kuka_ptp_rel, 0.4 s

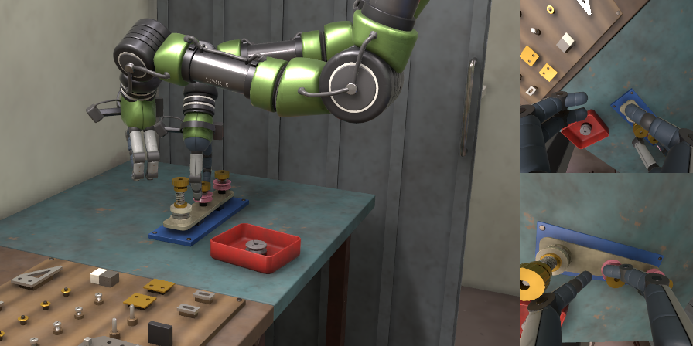R joints -19 24 58 31 -83 84, 568 -14 78, 7 -15 -99, 35 -92 16, 31, tips 0 -29 145, 12 4 137, -12 34 147. L joints 2 10 89 31 -73 128, 579 185 153, 0 -1 -100, 67 -74 0, 46, tips 0 32 130, 12 -31 131, -12 -31 131. Torso joints 829. Base. Camera -98 1277 560, 37 -88 -30, -92 -39 2

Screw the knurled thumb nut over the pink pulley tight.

R: PTP_REL {A1 -0.36, A2 0.33, A3 -0.51, A4 -0.16, A5 0.27, A6 0.28}
R: GRIP(56.4)
R: SET_index({index_x 0.0, index_y -8.1, index_z 1.6})
R: SET_middle({middle_x 0.0, middle_y -3.0, middle_z -0.3})
L: PTP_REL {A1 0.49, A2 0.09, A3 -0.28, A4 0.41, A5 -0.10, A6 -0.49}
L: GRIP(46.1)
SET_base({forward 0.1, left -0.8, turn_left -0.23})
